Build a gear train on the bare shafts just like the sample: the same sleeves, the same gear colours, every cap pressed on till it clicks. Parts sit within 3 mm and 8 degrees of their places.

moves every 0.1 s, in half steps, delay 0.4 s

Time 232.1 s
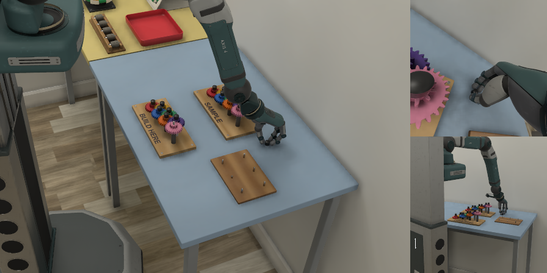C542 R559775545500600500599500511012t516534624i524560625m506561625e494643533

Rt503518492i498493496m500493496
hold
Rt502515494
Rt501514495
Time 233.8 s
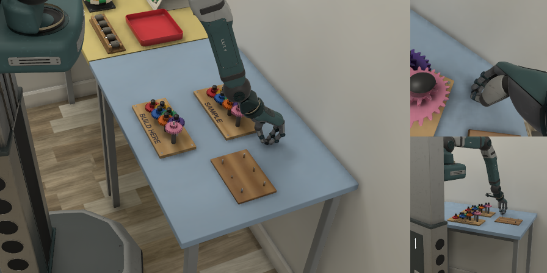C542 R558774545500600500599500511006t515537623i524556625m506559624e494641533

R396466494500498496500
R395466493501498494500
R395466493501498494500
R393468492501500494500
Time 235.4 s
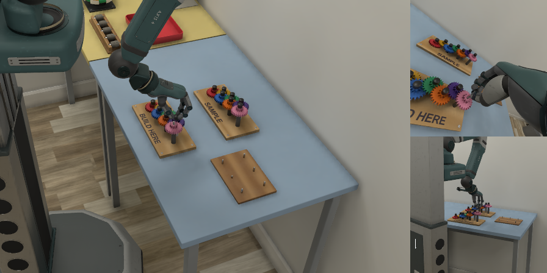C542 R489749539512599502598488515006t515537623i524556625m506559625e491620535

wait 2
R502502501498498504500
R503504504498498508500
R503508504499498511500
R502510501498500508500
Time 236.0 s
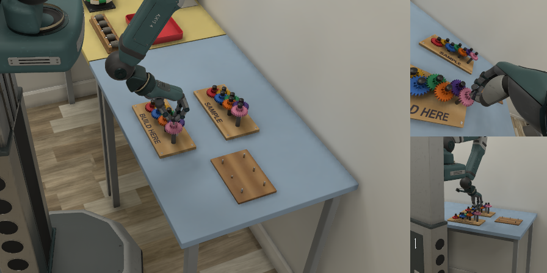C542 R488751539512599502598488515006t515537623i524556625m506559625e491622536

R502512501
R500512500499500502500
R500514500
R500514500
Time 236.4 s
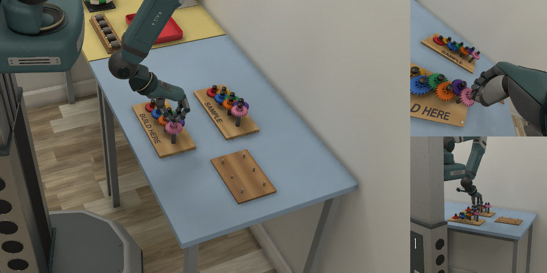C542 R488752539508600501598492516006t515537623i524556625m506559625e491620536

R500512500
R500512500
R500510500
hold
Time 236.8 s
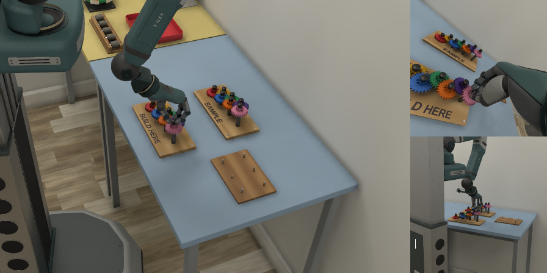C542 R488754540506600501599494516006t515537623i524556625m506559624e491622536

R500502500
R500496500
R500492500
R500490500
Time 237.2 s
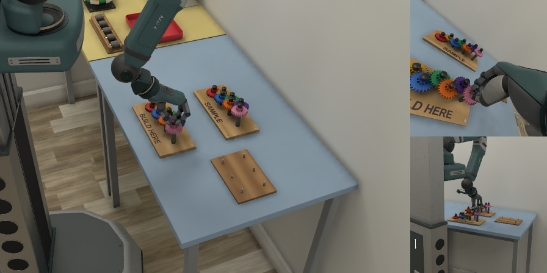C542 R488755540506600501598494516005t515537623i524554624m506559624e491623536

hold
hold
hold
Rt501507498i499497499m500496499
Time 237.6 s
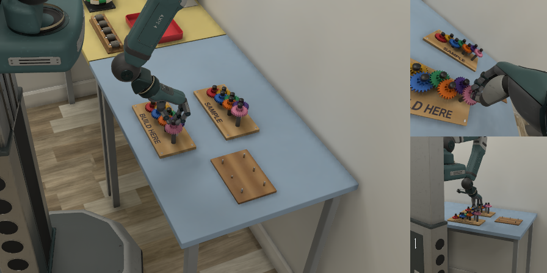C542 R488754540506600501599494516006t515537623i524555624m506559624e491622536

R500496500t500501500i500501500m500499500
R500498500t500498500i500502500m500502500
R500498500t500496500i500504500m500504500
R503490504t500490499i501512500m500510499
R507478508499498502500t500489500i501514500m500510500
R516460518500494504500t500492500i500510500m500505500
R523444528500492504500t500497501i499504501
R528438533499492506500i499500501
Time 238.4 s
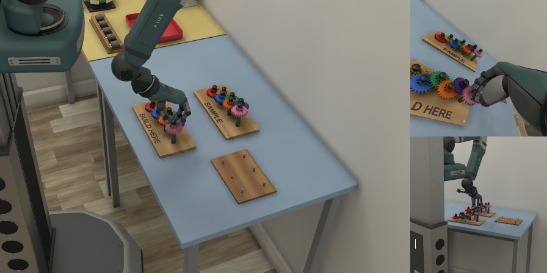C542 R488754540506600501599494516011t515534624i524557625m507562625e491621536

R526444532499492506500
R520460527500492504500
R513478518
R508494511
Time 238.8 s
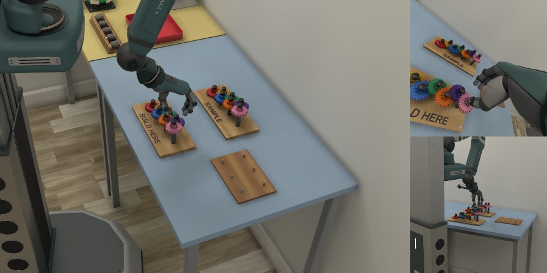C542 R491746543504600501598496520031t515524624i524570625m507570625e487610538

R504502505
R499506502
hold
R500500500
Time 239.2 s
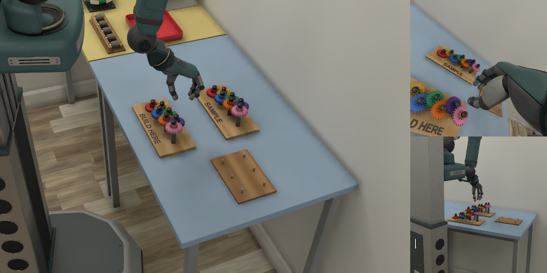C542 R495738548501600500597499524030t515524624i524569626m507569625e480598541

hold
hold
hold
hold
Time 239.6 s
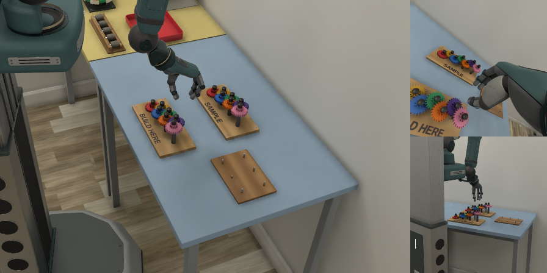C542 R495738549501600500597499524030t515524624i524569626m507569625e480598541

hold
hold
hold
hold
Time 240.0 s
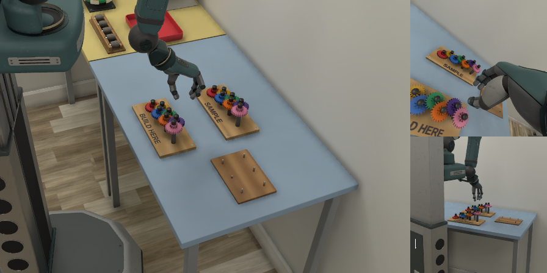C542 R496738549501600500597499524030t515524624i524569626m507569625e480598541

hold
hold
hold
hold
